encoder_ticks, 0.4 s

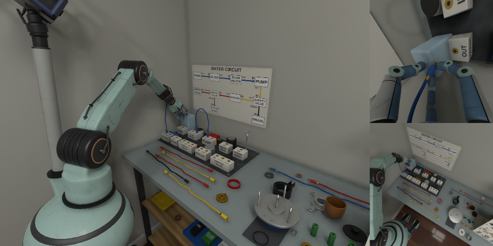R joints -31 47 70 -49 27 -66, 683 330 140, 64 4 -76, -54 73 -41, 26, tips 0 -21 147, 18 10 146, -18 11 146. Torso joints 274. Base. Camera -147 -632 590, 61 70 -38, 74 -67 -5
1699,2580,2843,1495,2356,1293,26,0,-21,147,18,10,146,-18,11,146,274,0,0,2048

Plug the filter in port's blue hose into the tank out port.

1697,2574,2849,1494,2357,1295,26,0,-21,146,18,10,146,-17,11,146,274,0,0,2048
